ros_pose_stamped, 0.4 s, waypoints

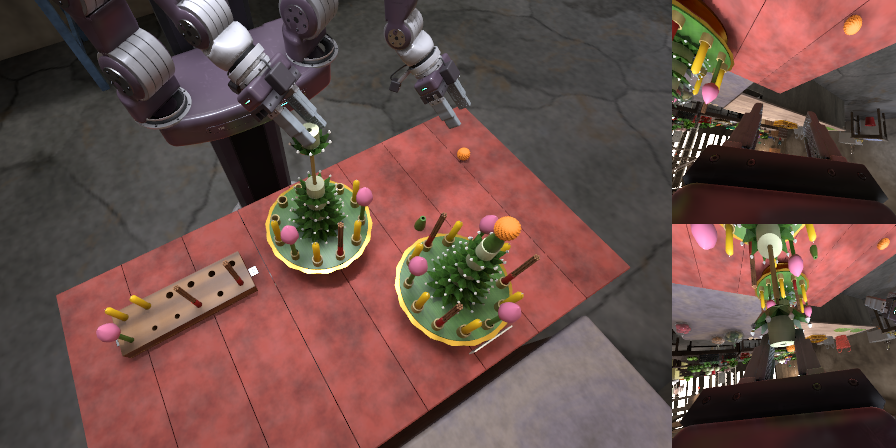R 379 25 1205, 61 41 -68, -56 83 0, 31. L 386 393 1070, 62 39 -68, -52 86 1, 58. Base. Camera 766 -149 1662, -40 23 -89, 50 86 0
right_pose: {position: {x: 0.3788, y: 0.0248, z: 1.2051}, orientation: {x: -0.267, y: 0.876, z: 0.116, w: 0.384}}
right_gripper: {position: 0.0306}
left_pose: {position: {x: 0.3864, y: 0.3934, z: 1.0704}, orientation: {x: -0.244, y: 0.884, z: 0.112, w: 0.383}}
left_gripper: {position: 0.0579}
base: {forward: 0.0000, left: 0.0000, turn_left: 0.000}

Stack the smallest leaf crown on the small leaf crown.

right_pose: {position: {x: 0.3795, y: 0.0247, z: 1.1435}, orientation: {x: -0.282, y: 0.872, z: 0.123, w: 0.381}}
right_gripper: {position: 0.0000}
base: {forward: 0.0001, left: 0.0001, turn_left: 0.000}
